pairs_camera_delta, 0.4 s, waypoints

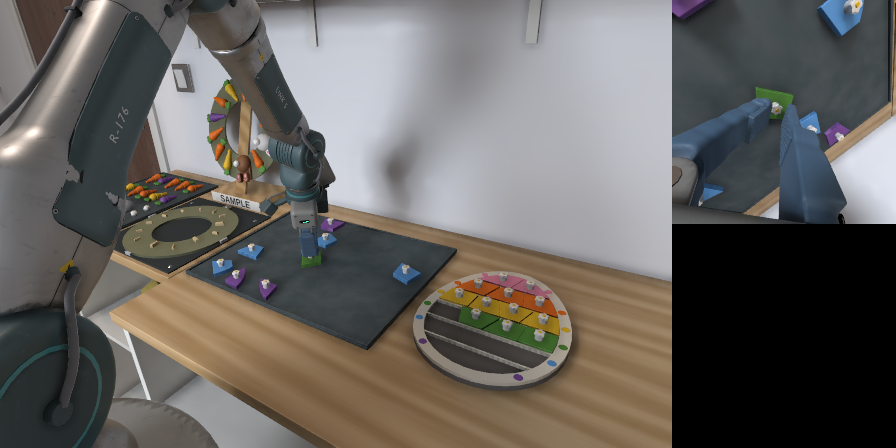R -55 40 963, 5 70 71, -6 -71 70, 17. Base. Camera 496, -7 -90 -43

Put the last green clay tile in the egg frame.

position x=+2 y=+15 z=+13 rotation rx=+0.4 ry=+0.0 rz=+0.0 | base forward=+0 left=+0 turn_left=+0.0
